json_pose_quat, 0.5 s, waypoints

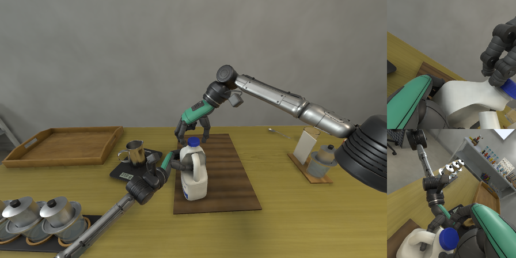R 559 -1 406, 1 -1 -100, -17 99 -1, 51, tips 15 14 124, 23 79 126, 6 79 125, -10 40 66, -21 40 59. L 589 6 293, 32 -91 -26, -95 -33 -1, 61, tips 16 -5 124, 21 -81 126, 4 -82 126, -12 -83 121, -28 -84 109. Base. Head 0 24. Camera 156 0 703, 85 0 -53, 0 -100 0
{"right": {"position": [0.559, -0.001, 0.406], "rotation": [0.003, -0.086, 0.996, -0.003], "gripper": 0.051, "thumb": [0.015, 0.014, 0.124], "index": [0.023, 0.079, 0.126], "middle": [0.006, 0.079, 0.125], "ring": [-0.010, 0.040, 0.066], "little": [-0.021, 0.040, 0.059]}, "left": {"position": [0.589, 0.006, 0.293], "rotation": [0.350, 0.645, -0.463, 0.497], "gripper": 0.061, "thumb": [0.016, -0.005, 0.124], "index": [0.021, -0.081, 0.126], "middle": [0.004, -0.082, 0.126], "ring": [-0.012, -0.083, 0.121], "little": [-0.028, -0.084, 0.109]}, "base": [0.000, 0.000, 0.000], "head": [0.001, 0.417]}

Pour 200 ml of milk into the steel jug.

{"right": {"rotation": [0.001, 0.346, 0.938, 0.000], "gripper": 0.050, "thumb": [0.015, 0.013, 0.124], "index": [0.023, 0.080, 0.126], "middle": [0.006, 0.080, 0.125], "ring": [-0.010, 0.040, 0.065], "little": [-0.021, 0.039, 0.060]}, "left": {"position": [0.588, 0.005, 0.293], "rotation": [0.351, 0.645, -0.463, 0.496], "gripper": 0.047, "thumb": [0.018, -0.047, 0.116], "index": [0.020, -0.058, 0.121], "middle": [0.005, -0.067, 0.123], "ring": [-0.012, -0.079, 0.121], "little": [-0.028, -0.082, 0.109]}}
